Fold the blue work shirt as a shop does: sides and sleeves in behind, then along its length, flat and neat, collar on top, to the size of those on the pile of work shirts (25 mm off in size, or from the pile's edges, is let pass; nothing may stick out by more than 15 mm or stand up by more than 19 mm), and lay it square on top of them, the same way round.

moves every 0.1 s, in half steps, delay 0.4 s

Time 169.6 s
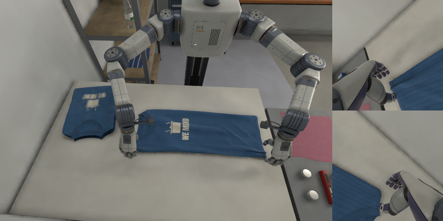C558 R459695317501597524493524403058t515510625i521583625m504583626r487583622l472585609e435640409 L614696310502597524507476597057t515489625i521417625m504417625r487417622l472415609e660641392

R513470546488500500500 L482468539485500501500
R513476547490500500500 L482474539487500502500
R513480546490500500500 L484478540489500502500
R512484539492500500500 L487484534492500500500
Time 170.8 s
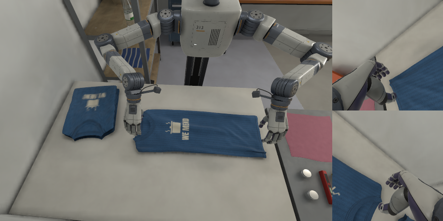C558 R464678336499600500493500400058t515510625i521583625m504583626r487583622l472585609e420636429 L607678326500600500507500600057t515489625i521417625m504417625r487417622l472415609e673636404

Lt553447477i504452481m500459497r498468496l496488496
Lt534432460i505455475m500445484r496450484l491474487
Lt499435456i503475483m500455479r496458481l490472483
Lt485458470i501491492m500477485r498479486l493478482
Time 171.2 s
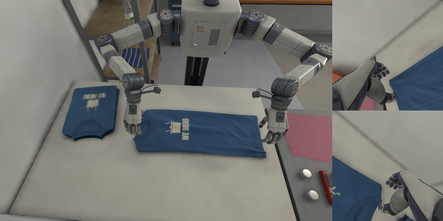C558 R464679336500600500493500400058t515510625i521583625m504583626r487583622l472585609e420636429 L607679326500600500507500600058t519488625i521414625m504416626r487417622l472415609e673636404

Lt486483489i501494494m500490491r499490491
Lt491495500m500494494r499493493l498494494
Lt495498500
Rt516507501i501510499m500504501r500501500 Lr500498498
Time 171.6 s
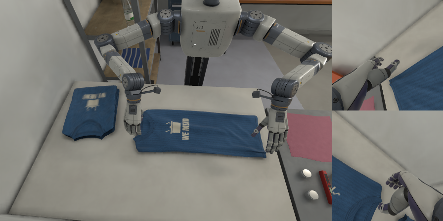C558 R464679336500600500493500400058t515510625i521583625m504583626r487583622l472585609e420636429 L607679326500600500507500600039t573415586i526362603m504359613r484367608l464389597e673636404

Rt543530493i502529495m500516501r499511500l499503499
Rt553553477i504543485m500541497r498532496l495514495
Rt535568460i505545475m500555484r496550484l492523489
Rt499565455i503529479m500545479r496542481l490528482
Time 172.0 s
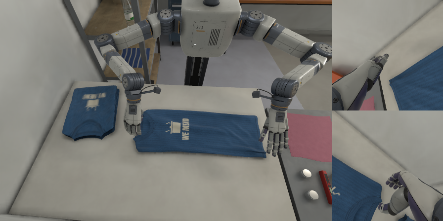C558 R464679336500600500493500400058t515510625i521583625m504583626r487583622l472585609e420636429 L607679326500600500507500600030t557397575i527357597m504347603r482356598l460377585e673636404

Rr498521486l493523482
Rt489517487i501505494m501510491r499510491l496513488
Rt495505497m501506494r499507493l499505494
Rt495503500m500504496 L500502500
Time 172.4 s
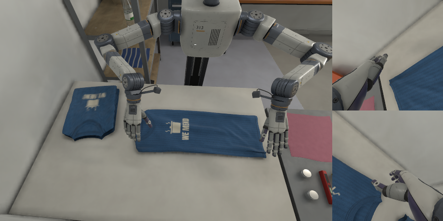C558 R464679336500600500493500400050t573562603i525628611m504626622r485618617l468599604e420636429 L607679326500600500507500600029t555396574i527356597m504347602r482355598l460377585e673636404

R508506502498500500500r500502498 L501506504498500500500
R515510505496500499500t497501501 L502512509496500499500
R523516509494498501500 L502516511494500501500
R527518509492500500500t501499500 L503520513492500500500
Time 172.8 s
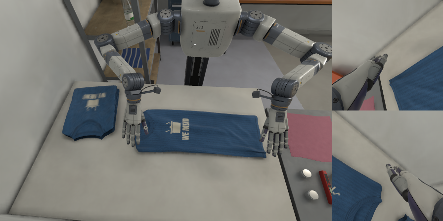C558 R464679336500600500493500400030t560602574i527643597m505652603r482644599l460622586e420636429 L607679326500600500507500600029t555396574i527356597m504347602r482355598l460377585e673636404

R533522511490500500500 L503524515490500500500
R537526510490500500500t499500500 L503528515489500502500
R541528510487500502500e502514498 L503530515489500502500
R543530509487500502500t499501500e506514493 L503532515487500502500
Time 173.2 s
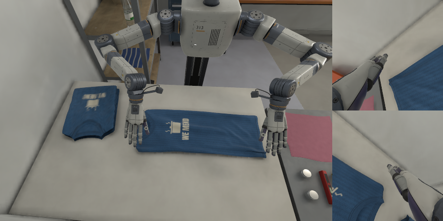C558 R467681336500600497493497400029t556604575i527643596m504653602r482645598l460622585e420637430 L607681327500600497507503600029t555396574i527356597m504347602r482355598l460377585e674637406

R547532510485500501500e508520491 L505534513485500501500
R549534508485500501500 L505538513486500499500
R550534506485498501500 L504540511486500499500
R552538506485498501500t501500500 L502542511485500501500
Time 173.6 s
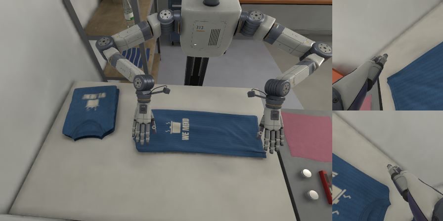C558 R476687339499599488493488401029t555604574i527643596m504653602r482645598l461622585e421641429 L608687330499599488507512599029t555396574i527356597m504347602r482355598l460377585e678640411

R554538505484500501500 L502540509483500503500e505514515
R556538503484500501500t499500500 L503542507484500501500
R555536501484500501500t497501500 L503542507485500501500
R555538501484500501500t496501500 L501542504485500501500
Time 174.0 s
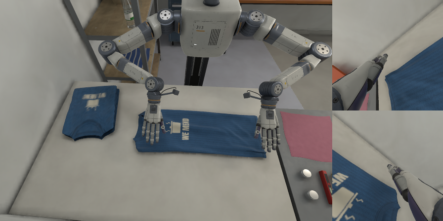C558 R485693340498598479494478403029t556604574i527643596m504653602r482645598l461622585e423646427 L609694332499598479507521597029t555396574i527356597m504347602r482355598l460377585e679643414

R558536497485500501500t499500500e538544475 L502542500484500501500
R558534494487500502500t502499500e543540470 L498542498485500501500
R559532490487500502500e546542473 L499540496485500501500
R558532487488500500500t501500500e548540475 L500538492485500501500
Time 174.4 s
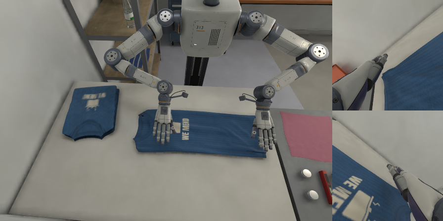C558 R497701340498594467494467406029t556604574i527643596m504653602r482645598l461622585e428655423 L609703334498594467507533594029t555396574i527356597m504347602r482355598l460377585e680647418

R551530490488500500500 L498536491487500502500
R543530490487500502500 L498534489489500502500
R532532494492500500500 L500530490492500500500
R521532496494500501500 L500528490
